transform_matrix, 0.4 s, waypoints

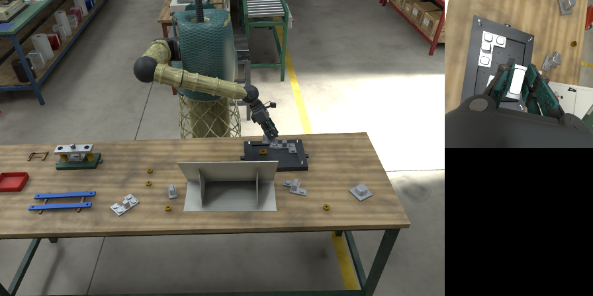R 658 311 172, 26 45 -85, 96 -19 19, 24. Base. Camera 2060 41 1276, -77 1 -64, 6 100 -5
matrix: 0.079 0.961 0.264 0.658 0.873 -0.195 0.448 0.311 0.482 0.195 -0.854 0.172; gripper: 0.024
base: 0.000 0.000 0.000

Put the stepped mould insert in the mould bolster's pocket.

matrix: 0.065 0.996 0.053 0.668 0.845 -0.083 0.528 0.400 0.531 0.011 -0.848 0.127; gripper: 0.000
